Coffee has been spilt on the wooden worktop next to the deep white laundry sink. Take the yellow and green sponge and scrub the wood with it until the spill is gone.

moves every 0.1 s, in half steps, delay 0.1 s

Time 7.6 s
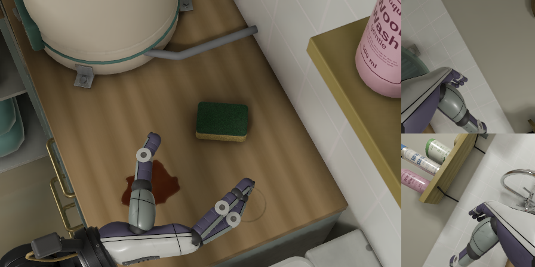C564 R504670324542483589591509459093t515490622i521603619m504605623r487605619l472601598e483751267 L468671425587484453451489414093t515510622i521397619m504395623r487394619l472398598e378750422

hold
R500502509495498497500t500504500i500497501m500496500r500496500l500498501
R501504526484494491500t500505501i500498501m500499500r500495500l500497502
R500510544475490483500t500519503i500491503m500495501
R501518556466488479500t500501500i500499501m500498500r500499500l500499500 L498498499
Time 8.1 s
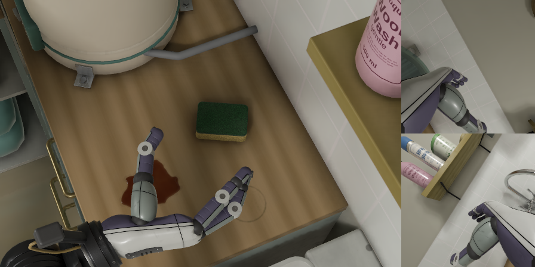C564 R504671329539488591592502461093t515494623i521601620m504603623r488601620l472599600e483751266 L468671425587484453451489414093t515510622i521397619m504395623r487394619l472398598e378750422

R499530564459484475500t500505500i500497501m500497500l500499500e504492468
R497540570454482472500t501516499i500492502m500494500e506488465
R497546570452482471500t500497499i500499500m500501500e506486469
R496550569452482471500t500491499i500503499m500501500e508482474
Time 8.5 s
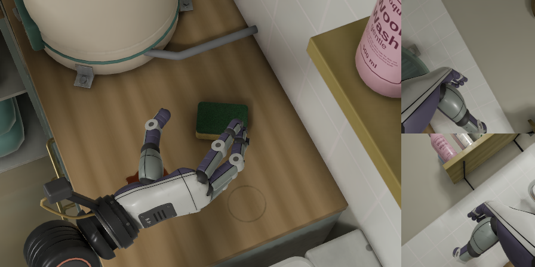C564 R504679343527511596593474476073t515508624i521594622m504598623r488601620l472598600e484749260 L468670425587484453451489414093t515510622i521397619m504395623r487394619l472398598e378750422

R494554568451480470500
R495558566451480470500t500494499
R496560564451482470500
R495562562451482470500
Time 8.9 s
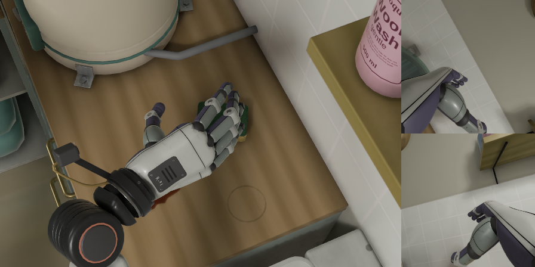C564 R502693358520540589586449503089t515495622i521599621m504600623r488601620l472598600e486745256 L468670425587484453451489414093t515510622i521397619m504395623r487394619l472398598e378750422

R493562561451480470500
R494564559451480470500e514462512
R494566559451482470500
R495568557451482470500
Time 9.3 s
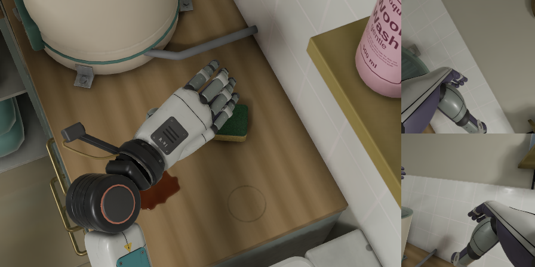C564 R501706369521563575572438532089t515495622i521599621m504600623r488601620l472598600e489738258 L468670425587484453451489414093t515510622i521397619m504395623r487394619l472398598e378750422

R495568557451482470500
R495570554452482471500
R496574551452482471500
R498576547451480470500e503466548
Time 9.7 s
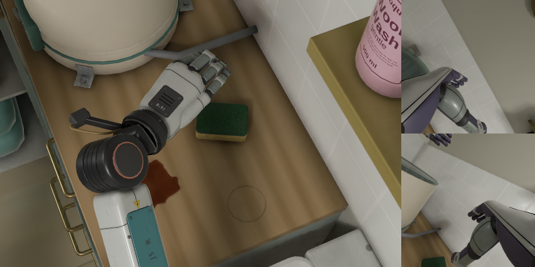C564 R501724382530582548549443567089t515495622i521599621m504600623r488601620l472598600e490732266 L468670425587484453451489414093t515510622i521397619m504395623r487394619l472398598e378750422

R499576546451480470500e500464553
R502576545452482471500 L498498499
R504580541452482471500 L500500500
R507584536451482470500 L500500500
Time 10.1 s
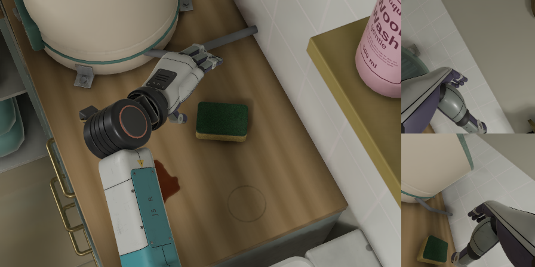C564 R502739390543587524529461587089t515495622i521599621m504600623r488601620l472598600e490725277 L468670425587484453451489414093t515510622i521397619m504395623r487394619l472398598e379750422

R511578529454482472500
R513570521461484476500
R515554511470488481500
R514540503477492484500e493492521
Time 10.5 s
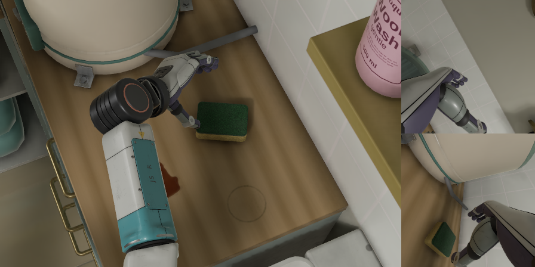C564 R505758396561579500510492599089t515495622i521599621m504600623r488601620l472598600e487724290 L468671425587484453451489413093t515510622i521397619m504395623r487394619l472398598e379750422

R509522500487496490500
R503508499495498497500
hold
hold
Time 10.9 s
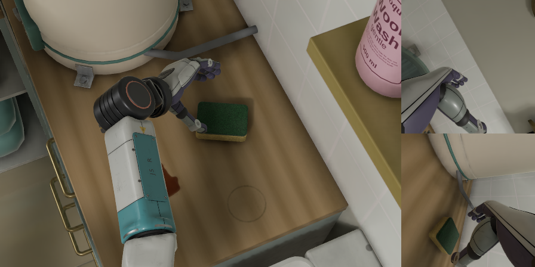C564 R507762396565575495507500600089t515495622i521599621m504600623r488601620l472598600e486723293 L468670425587484453451489414093t515510622i521397619m504395623r487394619l472398598e379750422

hold
hold
hold
R498498499
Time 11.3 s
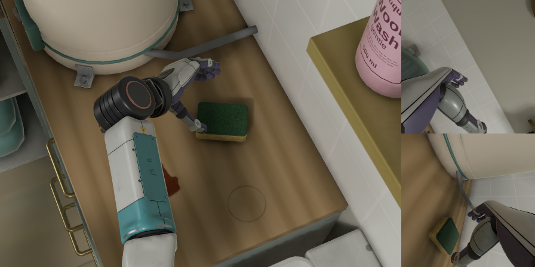C564 R507762396565576495507500600089t515495622i521599621m504600623r488601620l472598600e486723293 L468670425587484453451489414093t515510622i521397619m504395623r487394619l472398598e379750422

hold
R497498498 L497498498
hold
hold
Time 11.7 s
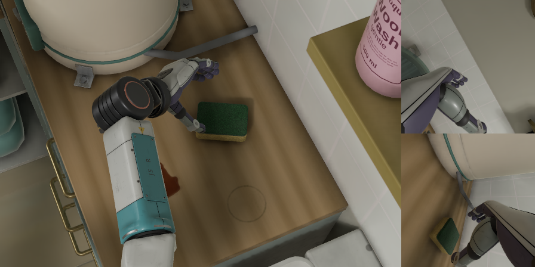C564 R507762396565576495507500600089t515495622i521599621m504600623r488601620l472598600e486723293 L468670425587484453451489414093t515510622i521397619m504395623r487394619l472398598e378750422

R514518499t500501500i500498501m500499500r500499500l500502499
R523536497i500499500m500501500r500496500l500500501 L504500500
R526548494t500510501i500495501m500498500l500497502
R525548496t500501500i500499501m500499500r500500499l500502499
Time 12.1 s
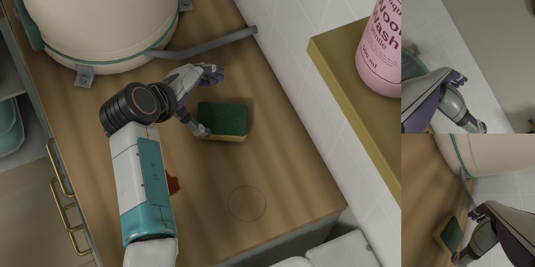C564 R510767396565576495507500600088t515496622i521598621m504600623r488598620l472599600e486725292 L469671425587484453451489414093t515510622i521397619m504395623r487394619l472398598e379750422

R523544497t500501499i500499500m500496499r500499500l500501500
R515536497t500511500i500495501m500497500r500499500l500499501
R511526497t500499500i500501500m500500499l500501499
R507516499t500498500i500501500m500499500r500499500l501497502
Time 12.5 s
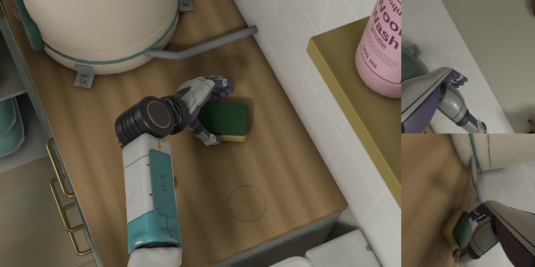C564 R514776395565576495507500600076t515504622i521593622m504596623r488597619l471598601e485730292 L468671425587484453451489414093t515510622i521397619m504395623r487394619l472398598e379750422

hold
Rm500499500
hold
hold
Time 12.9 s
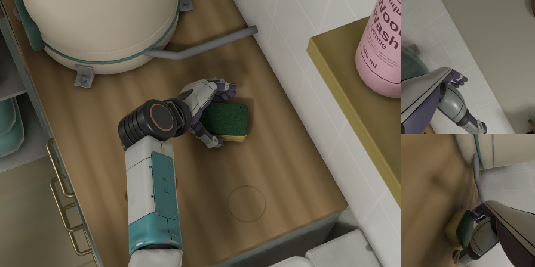C564 R515778395565576495507500600082t515499622i521596621m504596623r488596619l472595602e485731292 L468671425587484453451489414093t515510622i521397619m504395623r487394619l472398598e378750422

Rt500503500i500497501m500496500r500497500l500498501
Rt500506500i500493501m500492500r500493500l500495502
Rt500509500i500491502m500490501r500490500l500492503
Rt500511500i500490501m500489500r500489500l500491503
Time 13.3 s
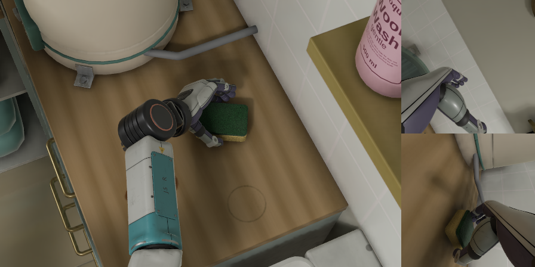C564 R515778395565576495507500600073t515503622i521591622m504591623r488592620l472592603e485731292 L468671425587484453451489414093t515510622i521397619m504395623r487394619l472398598e378750422

Rt500509500i500489500m500489500r500489500l500493502
Rt500507500i500489500m500490500r500489500l500493502
Rt500507500i500495500m500495500r500495500l500494502
Rt500508500i500495500m500495500r500496500l500494502
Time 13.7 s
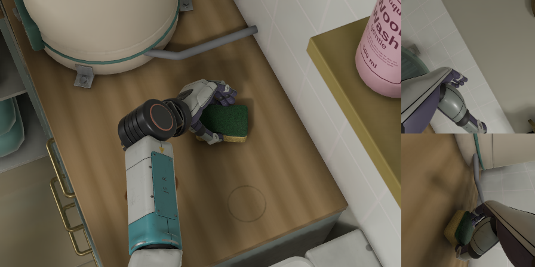C564 R515778395565576495507500600055t515510622i521581623m504580623r488580620l472584606e485731292 L468671425587484453451489414093t515510622i521397619m504395623r487394619l472398598e378750422

Rt500505500i500499500m500499500r500498500l500499500
Rt501505499i500494500m500496499r500495500l500497501
Rt501513497i500490499m500493498r500494500l500494501
Rt502519496i499487499m500491498
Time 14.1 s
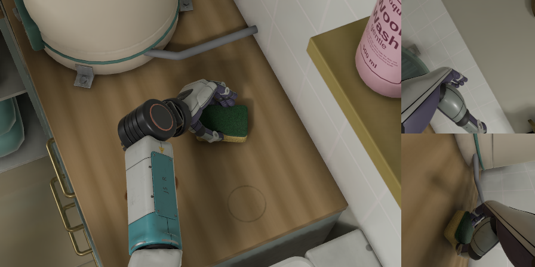C564 R515778395565576495507500600050t515513622i521579623m504578623r488574620l472578607e485731292 L468671425587484453451489414093t515510622i521397619m504395623r487394619l472398598e378750422

R497494498500498500500t502518497i499488499m500491499r500496500l500494500
R491482492500496500500t502516497i500489499r500497500l500496500
R477472484500490500500t501514497i500490499m500493499r500496500l500496500e514480476
R462470474500486500500t501510498m500494499r500496500l500496500
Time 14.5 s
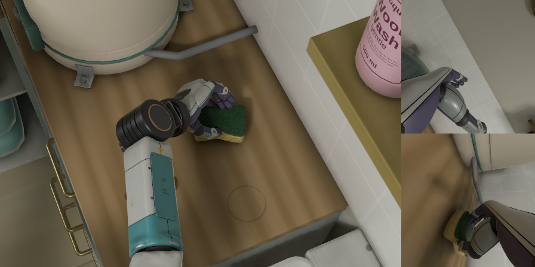C564 R514775394565576497505500600035t515522621i521572623m504571622r488569620l472571608e485730291 L468671425587484453451489414093t515510622i521397619m504395623r487394619l472398598e378750422

R445476464500482500500t500506499i500494499r500496500l501496500
R429484455500478500500t500504500m500496500r500497500l501497500
R422494451500476500500t500503500i500496500r500498500l500497500
R419504447499476502500t500503500e511500444
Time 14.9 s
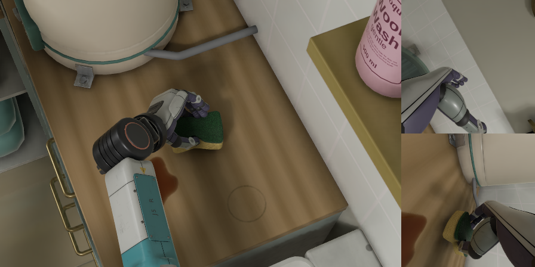C564 R503771388566575505492500600035t515520622i521571623m504569623r488565620l473566608e489728281 L468671425587484453451489414093t515510622i521397619m504395623r487394619l472398598e379750422

R425512450499476502500i500496500r500499500e508502449
R432516457500478500500r500498500l500499500e504508456
R445518464500482500500t501506499
R458518472499488502500t501506499
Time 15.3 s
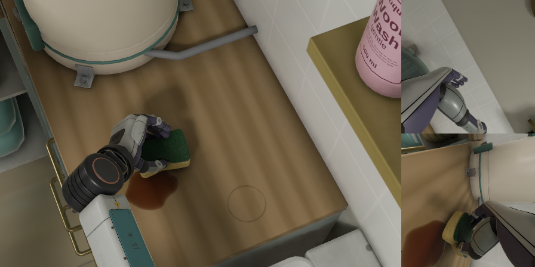C564 R487773378564575517475500597039t514516623i521571623m504569623r488563620l472565608e491729269 L468671425587484453451489414093t515510622i521397619m504395623r487394619l472398598e379750422

R475514483499492502500t501505499
R488506493t500506499
hold
hold
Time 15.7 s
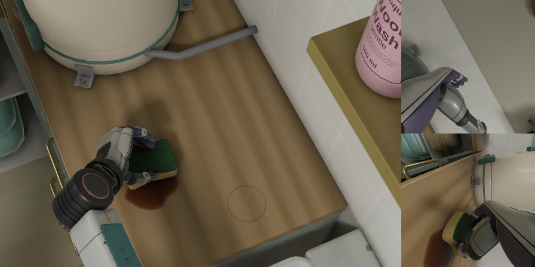C564 R480776374562576521468500595041t515515622i521571623m504569623r488562620l472564608e491731266 L468671425587484453451489414093t515510622i521397619m504395623r487394619l472398598e379750422

Ri500496500
Rm500497500
R500500500
R497510498l500499500
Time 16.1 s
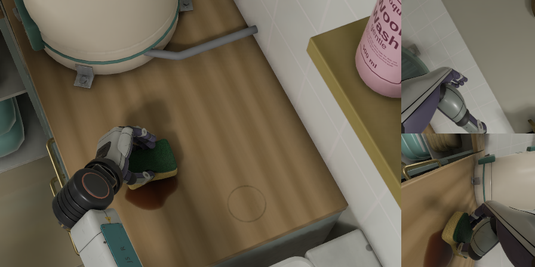C564 R480776374562576521468500595041t515515622i521572624m504569624r488562620l472564608e491731266 L468671425587484453451489414093t515510622i521397619m504395623r487394619l472398598e379750422

R490520497m500496499r500499500
R475516488
R463510477
R467508453
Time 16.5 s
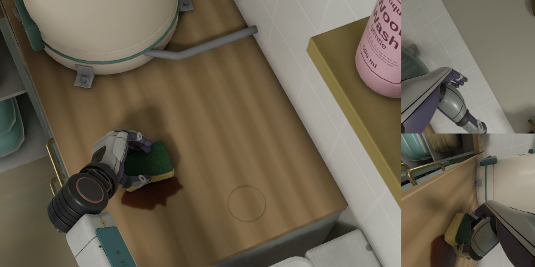C564 R478778373562576521468499595041t512515622i521571624m504569624r488561620l472563608e490733265 L468671425587484453451489414093t515510622i521397619m504395623r487394619l472398598e379750422

R482504435
R509504427e499490428
R532506435e498480426
R550504457i500495499
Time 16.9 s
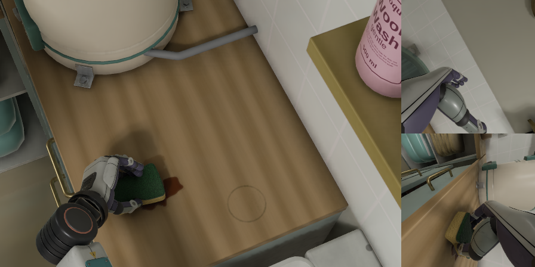C564 R476779360562575522468499595041t513515622i521572624m503569624r488561620l472563608e490734255 L468671425587484453451489414093t515510622i521397619m504395623r487394619l472398598e379750422

R559504481
R555504513
R544504541
R517504563
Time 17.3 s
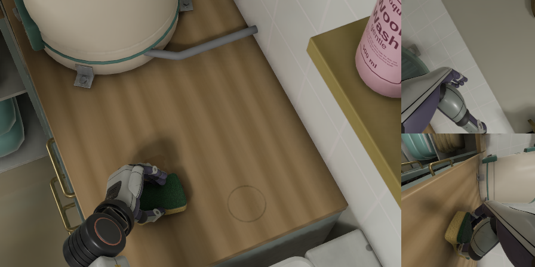C564 R486779359562576521468500595040t514515622i521570623m504569624r488561620l472563608e490730248 L468670425587484453451489414093t515510622i521397619m504395623r487394619l472398598e378750422

R495502570 L502500501
R467502562
R450502543e497512558
R445502512e496510532
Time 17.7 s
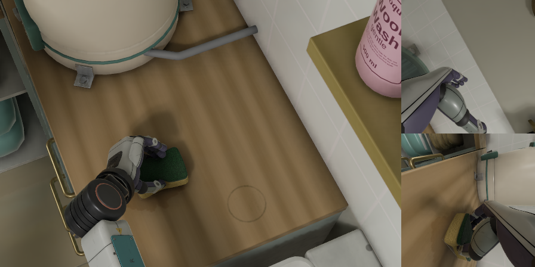C564 R484779372562576521468500595040t512514622i521570623m504568623r488561620l472563608e491732261 L469671425587484453451489414093t515510622i521397619m504395623r487394619l472398598e379750422

R444502482e496512502
R461502455500500500500
R485504437 L501500498
R512504433
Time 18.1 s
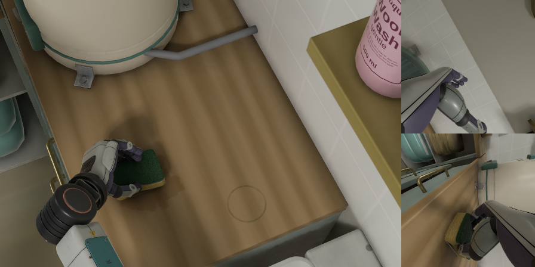C564 R474779367562575521468500595041t512515622i521571623m504569624r488561620l472563608e490733263 L468671425587484453451489414093t515510622i521397619m504395623r487394619l472398598e378750422

R532504440 L501498498
R547504462
R554504487
R547504515
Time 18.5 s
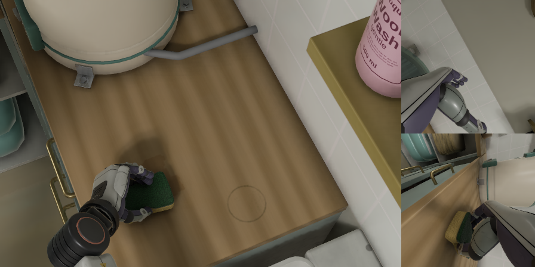C564 R481779357562576521468500595041t514515622i521571623m504569624r488561620l472563608e490732250 L468670425587484453451489414093t515510622i521397619m504395623r487394619l472398598e378750422

R532504537e506490533
R511502550
R493502553
R474502545
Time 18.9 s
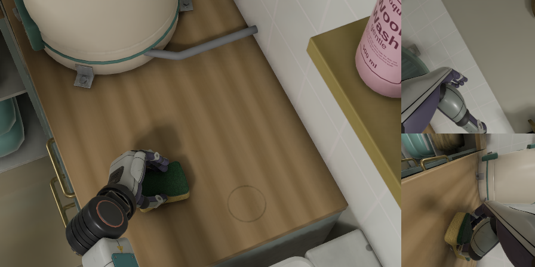C564 R486779365562576521468500595040t513514622i521570623m504568624r488561620l472563608e491730255 L468671425587484453451489414093t515510622i521397619m504395623r487394619l472398598e379750422

R466502531
R475502516
hold
hold
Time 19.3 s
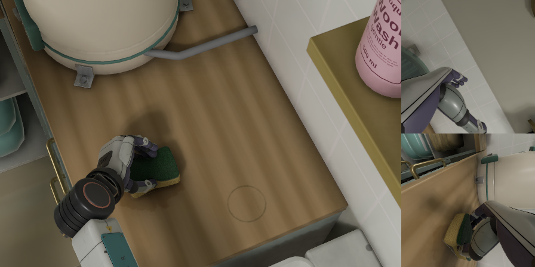C564 R481779371562576521468500595040t512514622i521570623m504568624r488561620l472563608e491732263 L468670425587484453451489414093t515510622i521397619m504395623r487394619l472398598e379750422

R497504501
R499502502
R507490508500504500500
R516476516500510500500
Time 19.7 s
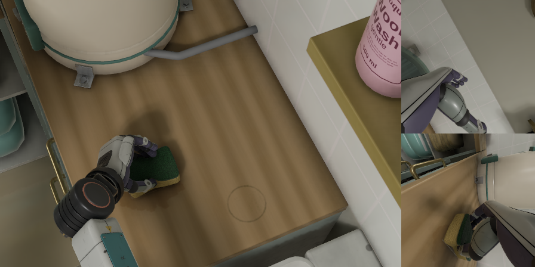C564 R481779371562576520469500595040t512514622i521570623m504568624r488561620l472563608e491732263 L468670425587484453451489414093t515510622i521397619m504395623r487394619l472398598e378750422

R535470527500514500500
R553468537500518500500
R564474545500522500500e499478550
R570482551500524500500
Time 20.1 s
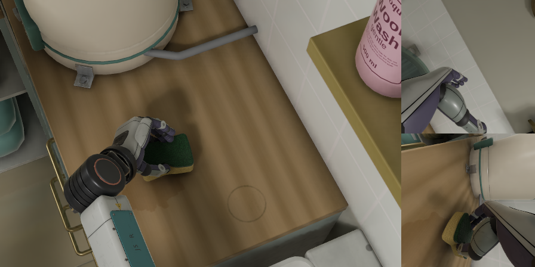C564 R490773378564576513480500598040t514514622i521570623m504568624r488561620l472563608e491729269 L468670425587484453451489414093t515510622i521397619m504395623r487394619l472398598e378750422

R572492555500524500500
R572498552501524498500
R566506546501522498500
R557516541501518498500
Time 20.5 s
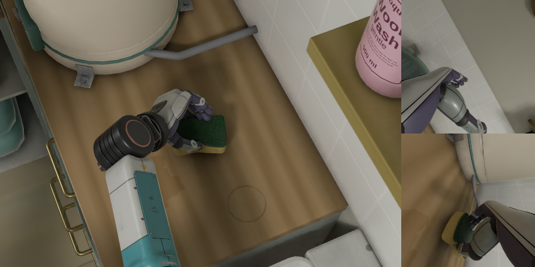C564 R506772388565576501499501600040t514514622i521570623m504568624r488561620l472563608e489727282 L468670425587484453451489414093t515510622i521397619m504395623r487394619l472398598e379750422

R543522534501512498500
R528522523503508499500e488506530
R516520512
R509514505
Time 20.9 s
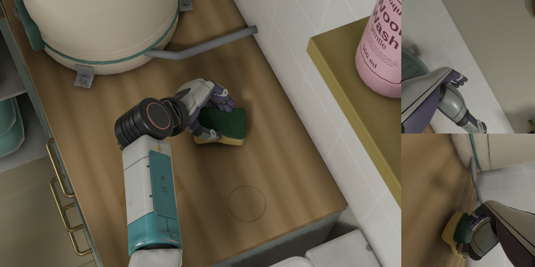C564 R514776395565576495507500600040t514514622i521570623m504568623r488561620l472563608e485729291 L468671425587484453451489413093t515510622i521397619m504395623r487394619l472398598e378750422

R502510501
hold
R501502498 L501498498
hold
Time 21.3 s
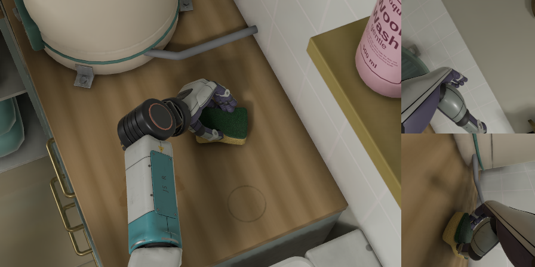C564 R515778395565576496507500600040t514514622i521570623m504568624r488561620l472563608e485730292 L468671425587484453451489414093t515510622i521397619m504395623r487394619l472398598e378750422

R501500498i500497500r500501500
Rt501502500i500503500m500504500r499508501l499507500
Rt501493500i500514500m500516500r500517502l498518499
Rt501487500i500521499m500520500r500530500l499527496
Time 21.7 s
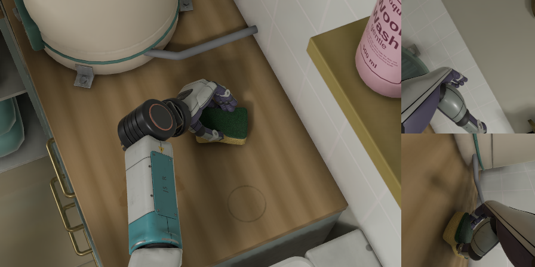C564 R515778395565576496507500600045t514513623i521574623m504572624r487565620l472567608e485730292 L468670425587484453451489414093t515510622i521397619m504395623r487394619l472398598e379750422

Rt501488499i500519498m501520499l501521496
Rt500491499i500511498r500516498l502513496
Rt500497499i500504499m500506499r500507499l501506497
Rt500501500
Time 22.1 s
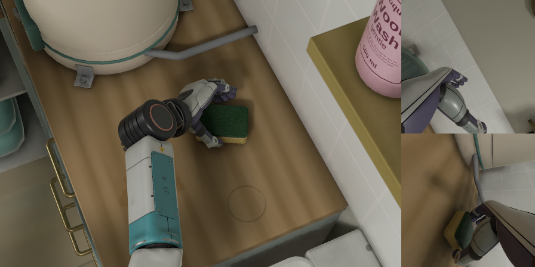C564 R515778395565576496507500600080t515499622i521594622m504594623r487593620l472591603e485730292 L468670425587484453451489414093t515510622i521397619m504395623r487394619l472398598e379750422

R498494499i500499500r500501500
R491476500
R481450501
R467424502
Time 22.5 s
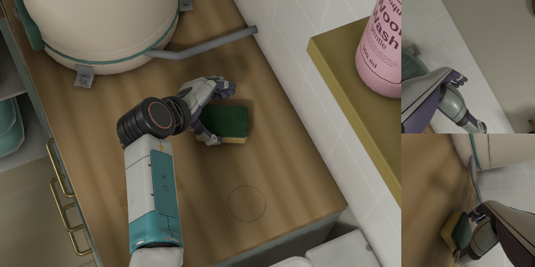C564 R514775395565576496507499600078t515501622i521594622m504594623r487595620l472594602e485729292 L469671425587484453451489414093t515510622i521397619m504395623r487394619l472398598e379750422

R455408502 L497498498
R450406504e504448509
R452412503
R460428502
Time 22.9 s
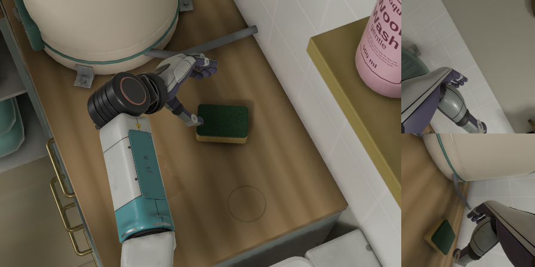C564 R505758396565576496507499600078t515501622i521594622m504594623r487595620l472594602e486720293 L468671425587484453451489414093t515510622i521397619m504395623r487394619l472398598e378750422

R469450501
R483474502
R493492501 L497500501
hold
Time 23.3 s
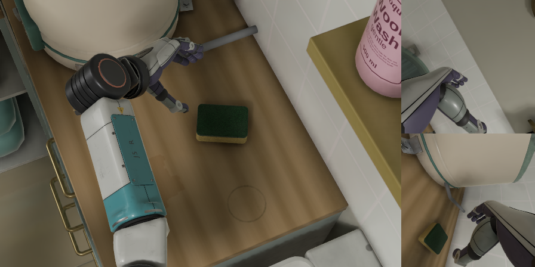C564 R499747396565576496507500600078t515501622i521594622m504594623r487595620l472594602e486714294 L468670425587484453451489414093t515510622i521397619m504395623r487394619l472398598e379750422

hold
hold
hold
hold
